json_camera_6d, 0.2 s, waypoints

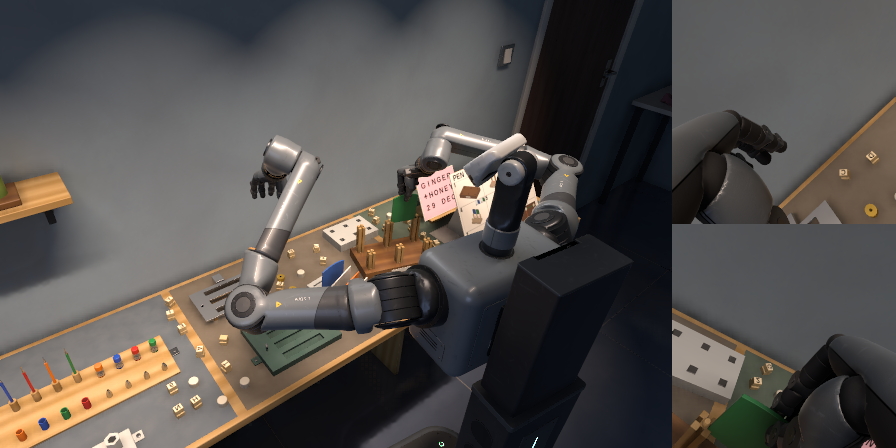R 222 -91 1521, -4 81 58, -39 -55 74, 0, tips 17 36 123, 24 51 125, 6 50 124, -14 43 56. L -164 -57 1264, -2 82 57, 48 51 -71, 96, tips 17 13 122, 29 -106 123, 6 -107 125, -18 -107 121. Base. Camera 1012, 2 -82 -57
{"right": {"position": [0.222, -0.091, 1.521], "rotation": [-0.920, 0.201, -0.337, -0.390, -0.547, 0.740], "gripper": 0.000, "thumb": [0.017, 0.036, 0.123], "index": [0.024, 0.051, 0.125], "middle": [0.006, 0.050, 0.124], "ring": [-0.014, 0.043, 0.056]}, "left": {"position": [-0.164, -0.057, 1.264], "rotation": [0.876, -0.259, 0.406, 0.481, 0.509, -0.714], "gripper": 0.096, "thumb": [0.017, 0.013, 0.122], "index": [0.029, -0.106, 0.123], "middle": [0.006, -0.107, 0.125], "ring": [-0.018, -0.107, 0.121]}, "base": [0.000, 0.000, 0.000]}

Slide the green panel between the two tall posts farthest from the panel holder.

{"right": {"position": [0.221, -0.061, 1.541], "rotation": [-0.919, 0.202, -0.340, -0.393, -0.549, 0.738], "gripper": 0.000, "thumb": [0.020, 0.062, 0.113], "index": [0.023, 0.035, 0.118], "middle": [0.006, 0.039, 0.118], "ring": [-0.013, 0.043, 0.056]}, "left": {"position": [-0.164, -0.057, 1.264], "rotation": [0.876, -0.259, 0.406, 0.481, 0.509, -0.714], "gripper": 0.096, "thumb": [0.017, 0.013, 0.122], "index": [0.029, -0.106, 0.123], "middle": [0.006, -0.107, 0.125], "ring": [-0.018, -0.107, 0.121]}, "base": [0.000, 0.000, 0.000]}
